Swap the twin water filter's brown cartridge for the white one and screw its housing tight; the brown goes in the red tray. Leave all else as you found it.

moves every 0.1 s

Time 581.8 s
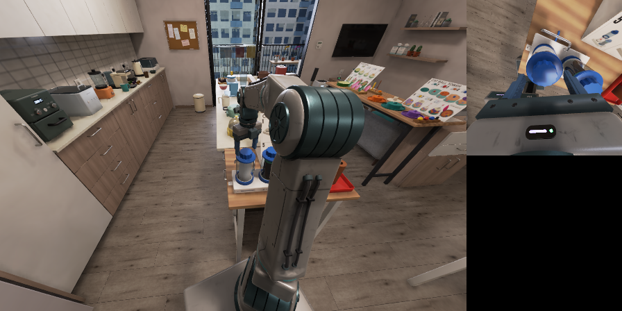C540 R517602387500600500584500554081e531526301

R501468489
R501471483500500500509
R501477481
R501484483
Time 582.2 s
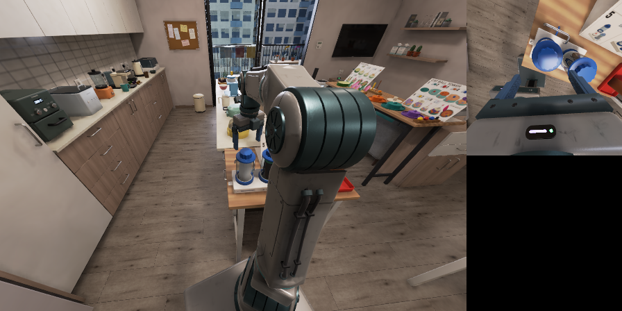C540 R518590381500600501584500554100e528524293

R501492490
hold
hold
hold
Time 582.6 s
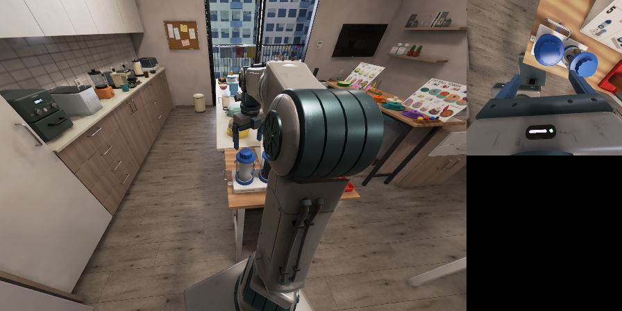C540 R518588378500600500584500554100e527523290

hold
hold
hold
hold
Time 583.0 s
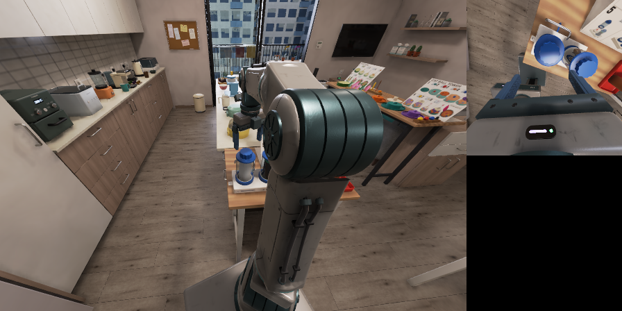C540 R518588378500600500584500554100e527523290

hold
hold
hold
hold
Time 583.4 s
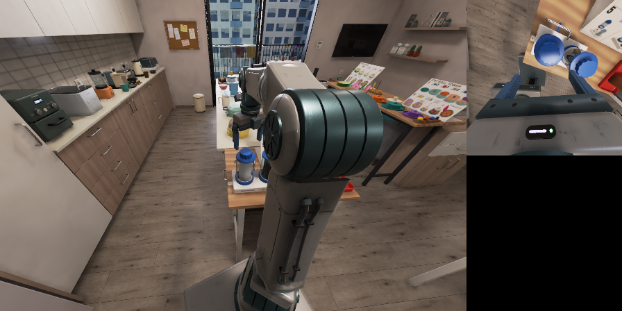C540 R518588379500600500584500554100e527523290

done
